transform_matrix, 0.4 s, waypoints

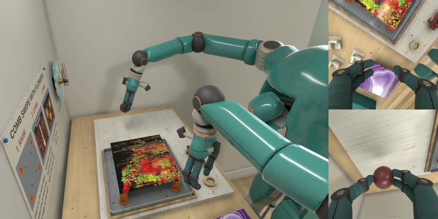R 639 -337 139, 33 -1 -94, 1 100 -1, 35, tips 0 -27 145, 12 25 146, -12 26 146. L 407 176 161, 0 -1 -100, -76 -65 1, 40, tips 0 29 145, 12 -28 147, -12 -28 147. Base. Camera 558 630 613, -9 -88 -46, -99 10 1
right matrix: -0.944 0.006 0.330 0.639 0.003 1.000 -0.009 -0.337 -0.330 -0.007 -0.944 0.139; gripper: 0.035; thumb: 0.000 -0.027 0.145; index: 0.012 0.025 0.146; middle: -0.012 0.026 0.146
left matrix: 0.654 -0.756 -0.004 0.407 -0.756 -0.654 -0.008 0.176 0.004 0.008 -1.000 0.161; gripper: 0.040; thumb: 0.000 0.029 0.145; index: 0.012 -0.028 0.147; middle: -0.012 -0.028 0.147
base: 0.000 0.000 0.000

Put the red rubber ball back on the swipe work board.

right matrix: -0.942 0.008 0.336 0.645 0.004 1.000 -0.013 -0.352 -0.336 -0.011 -0.942 0.072; gripper: 0.020; thumb: 0.000 -0.005 0.137; index: 0.012 0.008 0.141; middle: -0.012 0.007 0.141
left matrix: 0.654 -0.756 -0.003 0.407 -0.756 -0.654 -0.008 0.176 0.004 0.008 -1.000 0.161; middle: -0.012 -0.028 0.146
